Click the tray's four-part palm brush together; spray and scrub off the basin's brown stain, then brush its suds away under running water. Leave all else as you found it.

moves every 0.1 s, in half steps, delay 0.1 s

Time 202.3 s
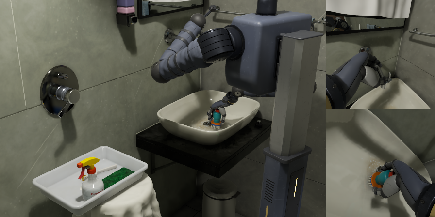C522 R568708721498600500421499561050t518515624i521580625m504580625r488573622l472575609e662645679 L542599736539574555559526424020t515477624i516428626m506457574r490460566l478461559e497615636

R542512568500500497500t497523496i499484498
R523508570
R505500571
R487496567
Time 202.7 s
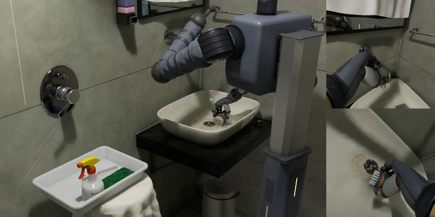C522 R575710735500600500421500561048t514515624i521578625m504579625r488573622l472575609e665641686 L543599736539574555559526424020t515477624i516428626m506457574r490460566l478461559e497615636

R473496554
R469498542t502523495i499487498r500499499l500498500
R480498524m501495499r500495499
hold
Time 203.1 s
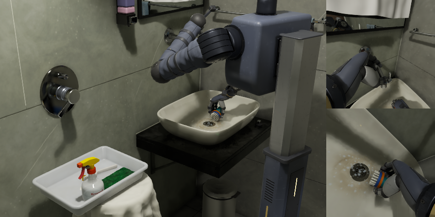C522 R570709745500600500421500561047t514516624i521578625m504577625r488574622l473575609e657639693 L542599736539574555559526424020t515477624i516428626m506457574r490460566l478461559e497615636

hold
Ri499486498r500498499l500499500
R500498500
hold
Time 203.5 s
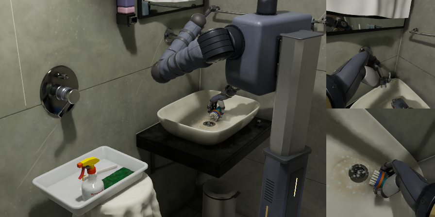C522 R570709746500600500421499561047t515516624i521578625m504577625r488572621l473574609e656639693 L542599736539574555559526424020t515477624i516428626m506457574r490460566l478461559e497615636

R498498501502500499500
R500496500505500494500
R498494497513500488500
R498494497521500482500
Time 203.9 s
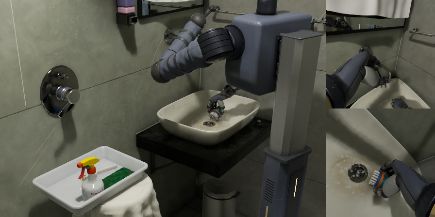C522 R570709746503600503421500561047t515516624i521578625m504577625r488573621l473574609e656640693 L542599736539574555559526424020t515477624i516428626m506457574r490460566l478461559e497615636

R496494495524500478500
R495494496527500476500
R496496498527500476500
R498500497527500476500
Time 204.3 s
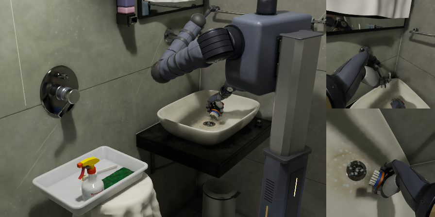C522 R569707746519596522421502561047t515516624i521578625m504577625r488573621l473574609e652643690 L542599736539574555559526424020t515477624i516428626m506457574r490460566l478461559e497615636

R498502497527500476500
R498504497527500476500e473512490
R496504498527500476500
R496504498528500477500
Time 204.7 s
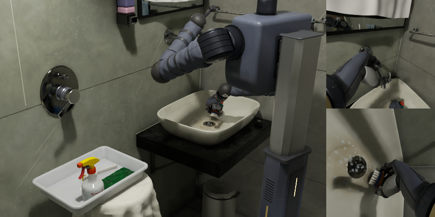C522 R570708746533587538421503562047t515516624i521578625m504577625r488572621l473574609e647646687 L542599736539574555559526424020t515477624i516428626m506457574r490460566l478461559e497615636

R498508497528500477500
R498508497527500476500
R497508500525500477500
R497506500523500481500
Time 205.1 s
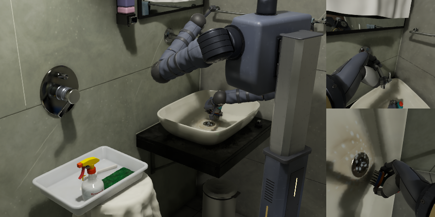C522 R570708747548568555422504563047t515516624i521578625m504577625r488572621l473574609e640649684 L542599736539574555559526424020t515477624i516428626m506457574r490460566l478461559e497615636

R500506500518500484500
R500504500512500489500
R500502500505500494500
hold
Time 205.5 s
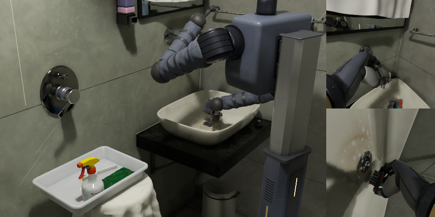C522 R570709747555555563423505563047t515516624i521578625m504577625r488572621l473574609e634650682 L542599736539574555559526424020t515477624i516428626m506457574r490460566l478461559e497615636

Rt499523495
hold
hold
hold
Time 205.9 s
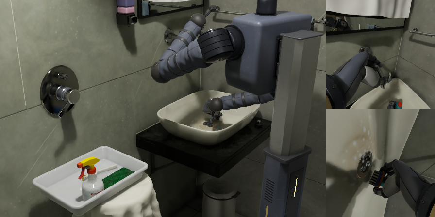C522 R570709747555555563423505563047t515516624i521578625m504577625r488573621l473574609e634650682 L542599736539574555559526424020t515477624i516428626m506457574r490460566l478461559e497615636

R499502498503500498500
R499502498505500496500
R498502497506500495500
R498504497506500495500t500517497i499489498m501496499r500498500
R498502497505500496500t500506500i500496500m500499500r500499500l500499500
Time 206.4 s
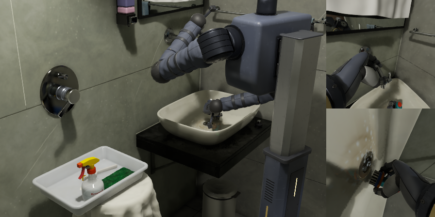C522 R570709747556552565423505563047t515516624i521578625m504577625r488573621l473574609e633650682 L542599736539574555559526424020t515477624i516428626m506457574r490460566l478461559e497615636

Rt500499500i500501500m500501500r500501500l500501500
Rt500498500i500502500m500503500r500502500l500503500
Rt500498500i500504500m500504500r500504500l500504500
Rt500497500i500504500m500505500r500505500l500504500
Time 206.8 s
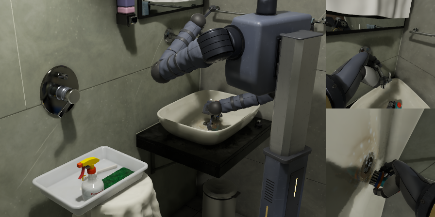C522 R569710746557549566423505563050t515514624i522580625m503577625r488573621l473575609e632650681 L542599736539574555559526424020t515477624i516428626m506457574r490460566l478461559e497615636

R500500500t500489500i499512500m501513500r500515500l500513500
Ri499513499m501514500r500514500
Ri499508499l500507499
Ri500499500m500501500l500503499
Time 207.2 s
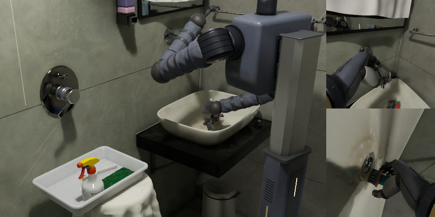C522 R569710746557549566423505563072t515505624i521592625m504590625r488588622l473589609e632650681 L542599736539574555559526424020t515477624i516428626m506457574r490460566l478461559e497615636

Rr500501500
hold
Rl500501500
Rm500499500
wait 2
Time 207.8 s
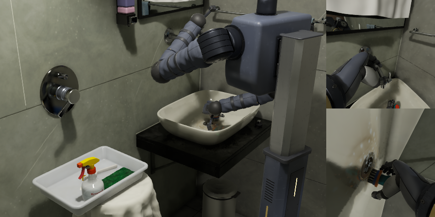C522 R569710746557549566423505563074t515502624i521591625m504591625r487591622l473592608e632650681 L542599736539574555559526424020t515477624i516428626m506457574r490460566l478461559e497615636

hold
R500496500494500505500
R501492502488500511500
R504484502480500517500
R504480502474500522500
R502480503472500526500e543488518
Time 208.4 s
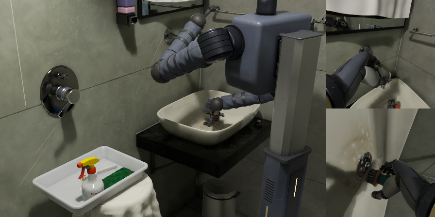C522 R569708746553559561422505563074t515502624i521591625m504591625r487591622l473592608e636650682 L542599736539574555559526424020t515477624i516428626m506457574r490460566l478461559e497615636

R501482504472498526500
R501486504472500526500
R502492503472500526500
R504494502472500526500
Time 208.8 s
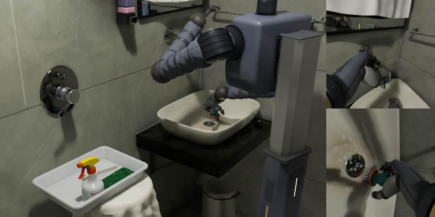C522 R569705747540579546421504562074t515502624i521591625m504591625r487591622l473592608e644647686 L542599736539574555559526424020t515477624i516428626m506457574r490460566l478461559e497615636

R505496504472500526500
R504496505472500526500
R504498505472500526500
R504500505470500527500
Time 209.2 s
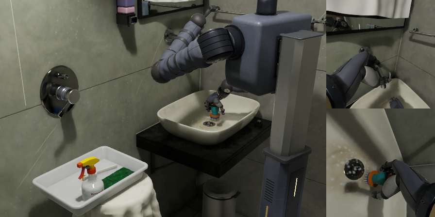C522 R569705747523593528421502561074t515502624i521591625m504591625r487591622l473592608e650644689 L542599736539574555559526424020t515477624i516428626m506457574r490460566l478461559e497615636

R504504505470500524500
R504504505475500520500
R504506502480500517500
R501504502487500512500
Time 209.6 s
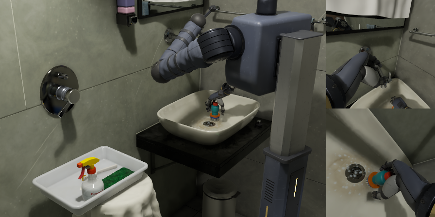C522 R569706747508599509420501561074t515502624i521591625m504591625r487591622l473592608e655641692 L542599736539574555559526424020t515477624i516428626m506457574r490460566l478461559e497615636

R501502502493500508500
hold
R502502499498500501500
hold
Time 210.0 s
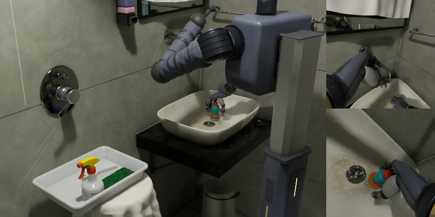C522 R569706747500600501420500561074t515502624i521591625m504591625r487591622l473592608e656640693 L542599736539574555559526424020t515477624i516428626m506457574r490460566l478461559e497615636

R500500500
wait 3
R499502498t501504500i500498500m500499500r500499500l499500500
R496506498t501509500i500495500m500498500r500498500l499499500
R495510496t500504500i500498500
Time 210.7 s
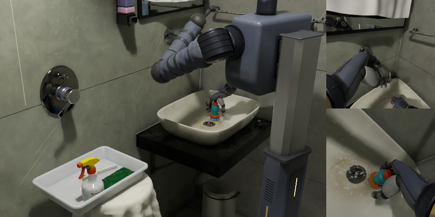C522 R569707747500600500420500561074t515502624i521591625m504591625r487591622l473592608e656640694 L542599736539574555559526424020t515477624i516428626m506457574r490460566l478461559e497615636

R495510496500502500500t500510500i500494500m500495500r500493500l500495500
R496506498t500504500i500493500m500493500r500493500l500495500
R497502500t500504500i500489500m500488500r500489500l499493499
Rt500503500i500495500m500495500r500495500
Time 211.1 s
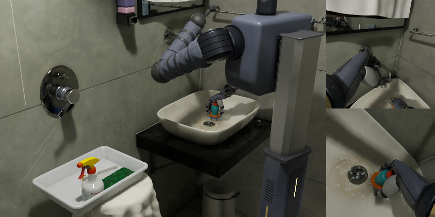C522 R568709746500600500421500561057t515513624i521584625m504585625r488584622l474582611e655641693 L542599736539574555559526424020t515477624i516428626m506457574r490460566l478461559e497615636

Rt500499500i500501500m500495500r500495500
Rt500509500i500496500m500499500r500497500l500499499
Rt501522497i500489499m500496499r500497500
Rt502534492i499483497m500493498
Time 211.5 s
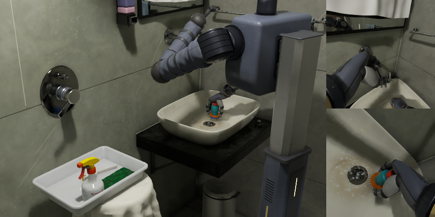C522 R568709746500600500421500561054t515511624i521581625m504579625r488578622l472578609e654641693 L542599736539574555559526424020t515477624i516428626m506457574r490460566l478461559e497615636

Ri499482497m500491498
Rt503532491i499479496m501487497r500497500l500497500
Rt503531492
hold
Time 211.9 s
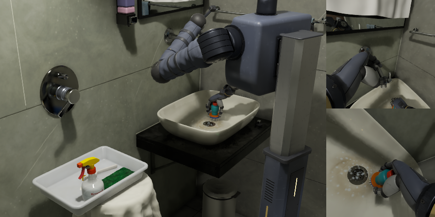C522 R568709746500600500421500561050t515516624i521581625m503581625r488575622l473577609e654641693 L542599736539574555559526424020t515477624i516428626m506457574r490460566l478461559e497615636

Rt502531492
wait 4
R479502508
R455504516
R438504510
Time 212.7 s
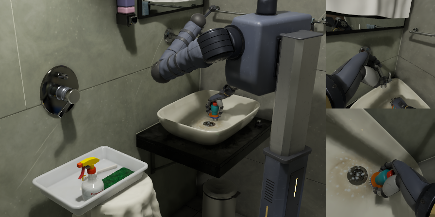C522 R567709747500600500421500561050t515516624i521580625m504580625r488573622l473575609e653641693 L542599736539574555559526424020t515477624i516428626m506457574r490460566l478461559e497615636

R433504499
R434504484
R440504469
R447504454
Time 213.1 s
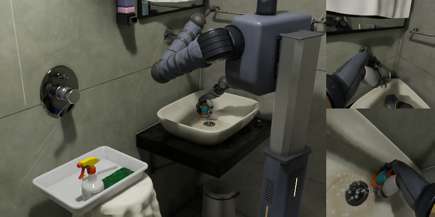C522 R553709747500600500421500561050t515516624i521580625m504580625r488573622l473575609e640642694 L542599736539574555559526424020t515477624i516428626m506457574r490460566l478461559e497615636

R454504444
R466506436e490514475
R479506431e502516472
R495504429
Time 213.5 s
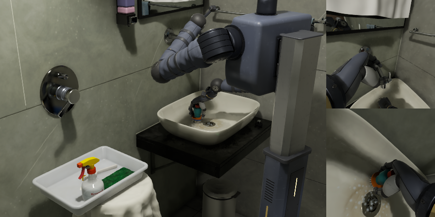C522 R543709737500600500421500561050t515516624i521580625m504580625r488573622l473575609e634646690 L542599736539574555559526424020t515477624i516428626m506457574r490460566l478461559e497615636

R509506427
R525506432
R538504437
R554504448
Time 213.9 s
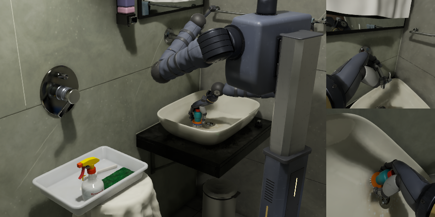C522 R544709722500600501421499561050t515516624i521580625m504580625r488573622l473575609e639649682 L542599736539574555559526424020t515477624i516428626m506457574r490460566l478461559e497615636

R563504461
R570504481
R575504495
R573504509
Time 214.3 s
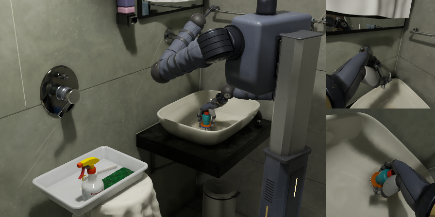C522 R556709714500600501421499561050t515517624i522581625m504581625r488573622l473575609e652650677 L542599736539574555559526424020t515477624i516428626m506457574r490460566l478461559e497615636

R568504522
R564504537
R557504548
R547504557
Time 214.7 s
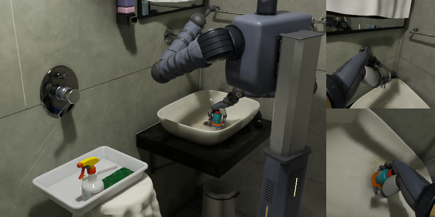C522 R570709718500600500421500561050t516517624i522581625m504581625r488573622l473575609e664645679 L542599736539574555559526424020t515477624i516428626m506457574r490460566l478461559e497615636

R537504565
R523504570
R510504572
R495504571
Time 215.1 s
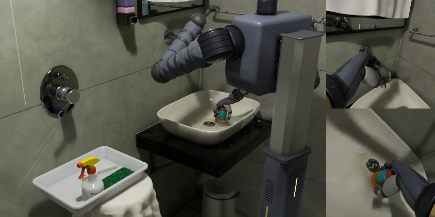C522 R577709731500600500421500561050t516516624i522581625m504581625r488573622l473575609e667640686 L542599736539574555559526424020t515477624i516428626m506457574r490460566l478461559e497615636

R481502566
R466504559
R453504551
R443504537
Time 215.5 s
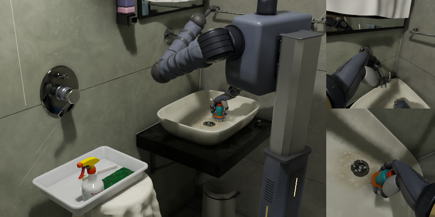C522 R573709745500600500421500561050t516516624i522580625m504580625r488573622l473575609e660638694 L542599736539574555559526424020t515477624i516428626m506457574r490460566l478461559e497615636

R436504524
R431504508
R431504493
R435504478
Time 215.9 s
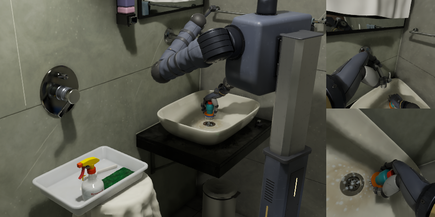C522 R560709751500600500421500561050t515516624i522580625m504580625r488573622l473575609e645640697 L542599736539574555559526424020t515477624i516428626m506457574r490460566l478461559e497615636

R438504466e457510492
R446504453
R454504444
R467504438
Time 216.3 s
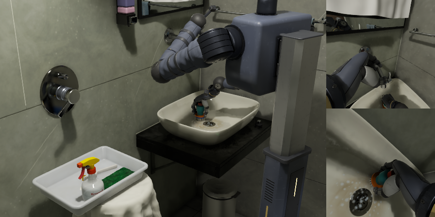C522 R547709744500600500421500561049t514516624i521580625m504580625r488573622l473575609e636642695 L542599736539574555559526424020t515477624i516428626m506457574r490460566l478461559e497615636

R478504432
R491506427
R507506428t504532492
R522504432
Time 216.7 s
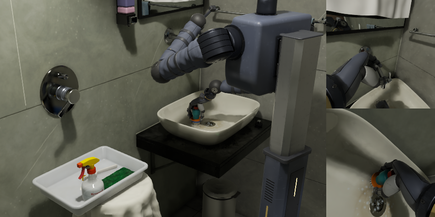C522 R541709733500600500421500561049t514516624i521580625m504580625r488573622l473575609e635646689 L542599736539574555559526424020t515477624i516428626m506457574r490460566l478461559e497615636

R536504437
R548506447
R558504458
R569504472
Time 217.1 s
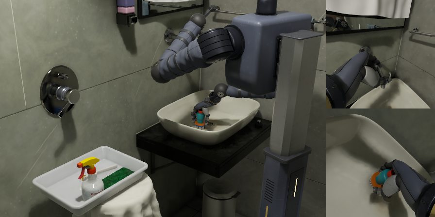C522 R548709718500600501421499561049t516516624i522580625m504580625r488573622l473574609e644649681 L542599736539574555559526424020t515477624i516428626m506457574r490460566l478461559e497615636

R572504487
R575504505
R572504517
R565504532
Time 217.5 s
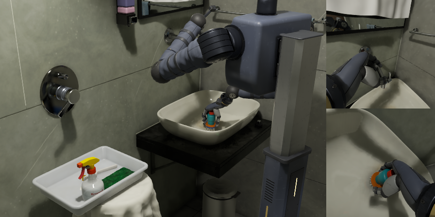C522 R562709715500600500421500561049t516516624i522580625m504580625r488573622l473574609e658647679 L542599736539574555559526424020t515477624i516428626m506457574r490460566l478461559e497615636

R559504544e544466527
R550504555
R540504562
R527504567
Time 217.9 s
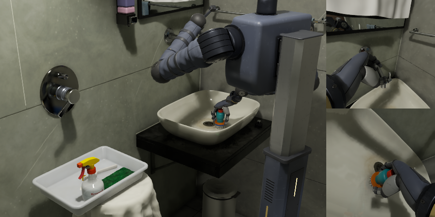C522 R573709722500600500421500561049t517516624i522580625m504580625r488573622l473574609e667641684 L542599736539574555559526424020t515477624i516428626m506457574r490460566l478461559e497615636

R513504569
R499504570
R488504568t500532492
R475504558
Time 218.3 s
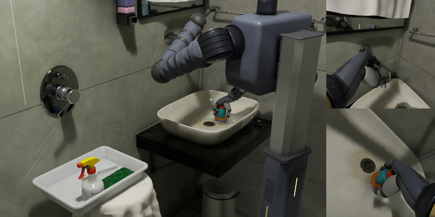C522 R577709738500600500421500561049t517516624i522580625m504580625r488573622l473574609e666637692 L542599736539574555559526424020t515477624i516428626m506457574r490460566l478461559e497615636

R470502547
R480502527
hold
hold
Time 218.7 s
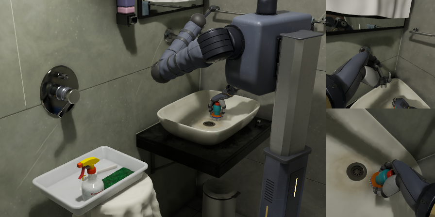C522 R571709747500600500421500561050t515516624i522580625m504580625r488573622l473574609e658636697 L542599736539574555559526424020t515477624i516428626m506457574r490460566l478461559e497615636

hold
R500504500 L505508506i499501500
L511520515t500499500i500502500
L518530521500502500500i500502500
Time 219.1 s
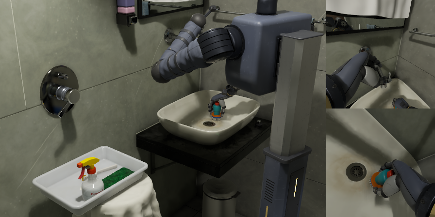C522 R571709747500600500421500561050t515516624i522580625m504580625r488573622l473574609e658636697 L543600736539574555559526424020t515477624i515428626m506457574r490460566l478461559e498615636

L520534525t500497500i500504500
L518532521t500495499i500506499r500500499
L515524517t500497500i500504500r499500500
L508516511t500498499i500504499
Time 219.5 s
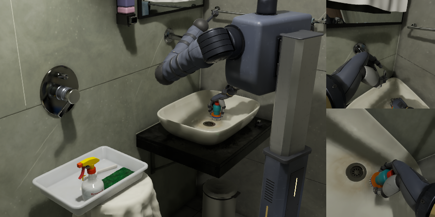C522 R571709748500600500421500561050t515516624i522580625m504580625r488573622l473574609e657636697 L547606741539574555558526423015t515474624i515433626m506457574r490460566l478461559e501618638

L503510508t501492499i501509498m500500498r500500498l500500498
Lt500499500i500502500m500500501r501500500l501500500
Lt500495499i500506499m500500499r500499499l501500499
L502504503t500492498i501508498m500500497r500500497l501500497
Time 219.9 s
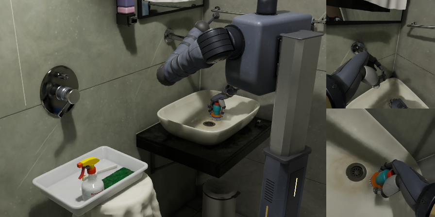C522 R571709747500600500421500561049t515516624i522580625m504580625r488573622l473574609e657636697 L548608742539574555559526423006t516469623i516439624m506457573r490460565l479461559e503619638

Lt501486496i502514495l501500497
Lt501488496i502512495m500500497r500500497l501500497
Lt501489496i502513495m500500497r500500497l500500498
Rt503532491 Lm500500497l500500498
